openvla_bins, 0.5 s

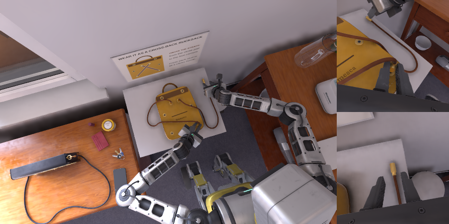R 231 -165 1048, -21 -45 87, 94 -33 6, 32. L 157 69 948, 49 -51 70, 78 61 -10, 13. Base. Camera 1065, 0 -16 -99

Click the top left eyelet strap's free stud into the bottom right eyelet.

128 128 128 128 128 128 73 129 128 134 128 128 128 0 128 128 128
